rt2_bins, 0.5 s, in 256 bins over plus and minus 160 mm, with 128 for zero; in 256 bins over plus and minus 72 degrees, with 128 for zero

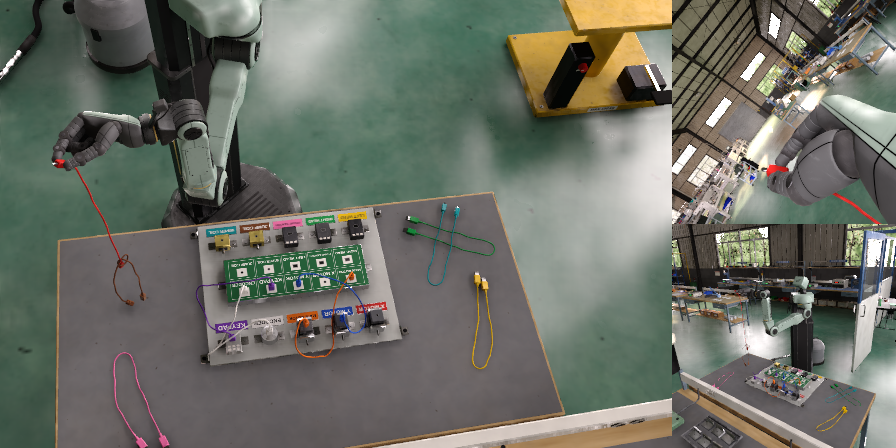R 251 -612 1552, 17 -99 0, -99 -17 0, 1, tips 21 42 149, 22 70 150, 8 54 76, -14 51 68. Base. Camera 1108 -893 2754, -27 40 -87, 74 67 8

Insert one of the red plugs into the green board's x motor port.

0 100 133 71 128 128 128 254 128 131 127 128 126 127 128 129 127 128 128 127 128 128 128
